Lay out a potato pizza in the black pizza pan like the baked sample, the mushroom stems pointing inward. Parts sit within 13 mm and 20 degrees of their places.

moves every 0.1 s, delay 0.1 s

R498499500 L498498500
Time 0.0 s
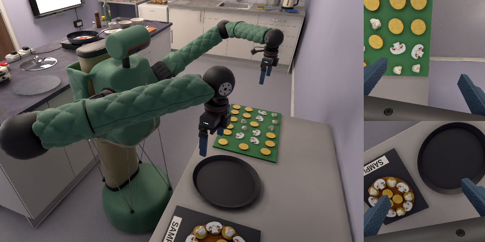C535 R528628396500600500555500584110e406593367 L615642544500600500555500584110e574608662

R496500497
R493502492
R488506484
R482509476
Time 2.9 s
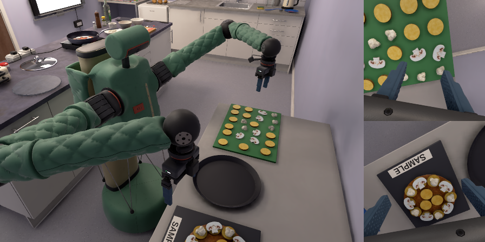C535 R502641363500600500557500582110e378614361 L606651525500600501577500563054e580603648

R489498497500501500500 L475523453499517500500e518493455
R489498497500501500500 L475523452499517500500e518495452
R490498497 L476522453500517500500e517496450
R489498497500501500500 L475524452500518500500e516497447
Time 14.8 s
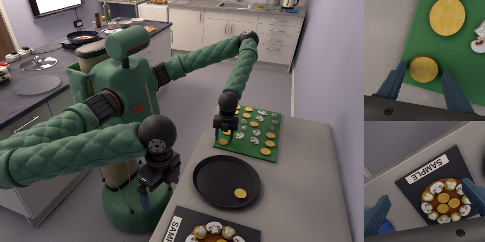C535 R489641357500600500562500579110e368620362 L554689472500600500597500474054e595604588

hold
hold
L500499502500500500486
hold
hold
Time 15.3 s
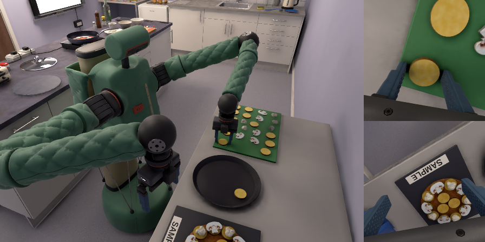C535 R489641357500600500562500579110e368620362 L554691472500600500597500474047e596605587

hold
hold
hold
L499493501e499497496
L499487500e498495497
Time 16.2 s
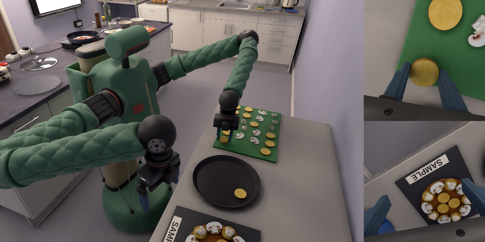C535 R489640357500600500562500579110e367620362 L555683468500600500597500474043e594601584

L509489456500501500500e497501458
L509493451e496504452
L510496448499501500500e495507449
L510498450e494509450
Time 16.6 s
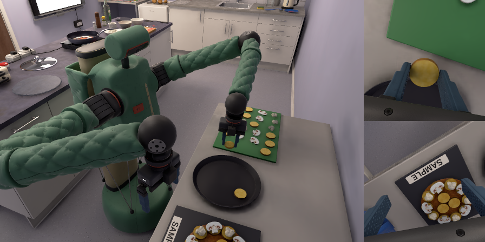C535 R489641357500600500562500579110e368620362 L559680449500600501596501473043e592601567

L511500449e492511449
L510502450e491514449
L510505450499501500500e490516448
L510507452
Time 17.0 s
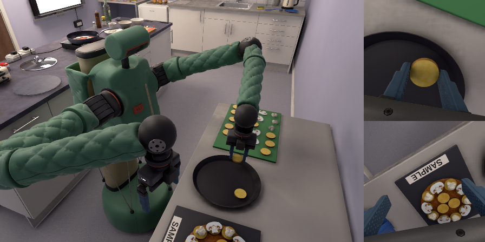C535 R489641357500600500562500579110e368620362 L563680428499600501596501472043e588604548

L509509456499501499500
L507510463
L505507475500501499500
L503505485
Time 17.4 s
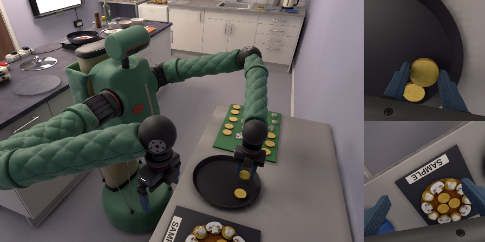C535 R489641357500600500562500579110e368620362 L567685410500600500596500471043e585610533

L502501494
L501500500499500500500e498505492
hold
hold
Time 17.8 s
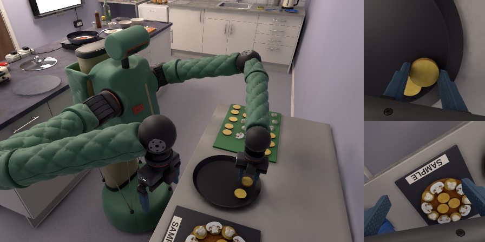C535 R489640357500600500562500579110e368620362 L568686407500600500596500470043e584610532

L499506501
L499513500
L499515501
L500510501
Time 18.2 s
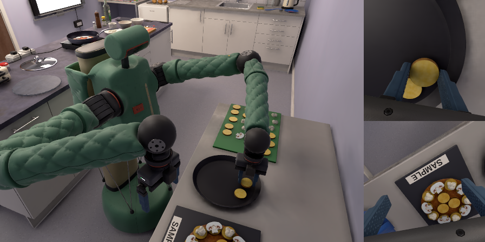C535 R489641357500600500562500579110e368620362 L567690407500600500595500470043e585613531

L500504502
L500500502500500500508
hold
L499499501
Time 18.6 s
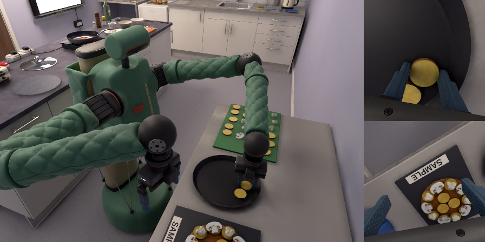C535 R489641357500600500562500579110e367620362 L568692407500600500595500470043e585613531

hold
hold
hold
L500492502e497501494
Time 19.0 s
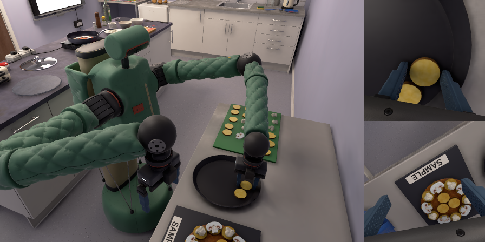C535 R489641357500600500562500579110e368620362 L567692407500600500595500470051e585614531

L500485503e496496496
L503477507
L508475513500501500503
L515478523500502500500
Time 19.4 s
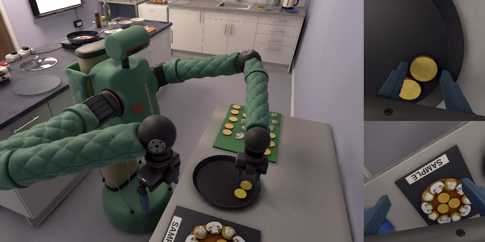C535 R489641357500600500562500579110e368620362 L569685409500600500595500470051e585610534

L521482532500503500500e510497526
L528488541e513498534
L530492545500502500500e515502538
L532497548500502500500e516506541
